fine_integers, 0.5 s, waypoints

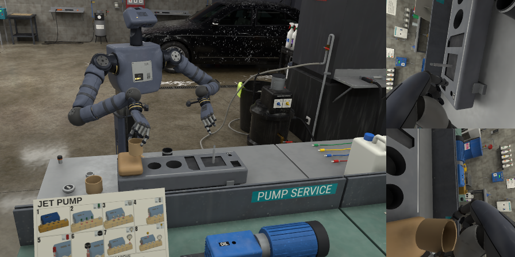R 568 -260 255, 19 -52 -83, 93 36 -1, 39, tips 15 9 125, 15 81 125, 6 45 63, -10 42 56, -22 41 51. L 509 224 191, 43 35 -83, -64 77 0, 72, tips 15 12 123, 15 -106 124, 6 -44 75, -10 -40 66, -21 -39 60. Base. Camera 1794 -837 914, -74 54 -40, 57 82 4
56795,-25977,25454,14859,21638,-4577,3944,1515,859,12457,1500,8072,12531,619,4535,6267,-1009,4220,5627,-2172,4147,5125,50938,22358,19078,-8759,24241,2628,7196,1512,1228,12299,1532,-10560,12374,599,-4377,7457,-973,-4024,6626,-2143,-3913,5979,0,0,0

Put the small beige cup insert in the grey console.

57959,-17264,18505,12032,23043,-3643,2442,1634,3588,12068,1740,5406,11977,622,4537,6258,-1056,4175,5681,-2125,4123,5179,50927,22366,19078,-8759,24250,2618,7167,1501,1195,12310,1559,-10566,12421,587,-4322,7511,-975,-4048,6640,-2125,-3956,6069,-4,0,-3
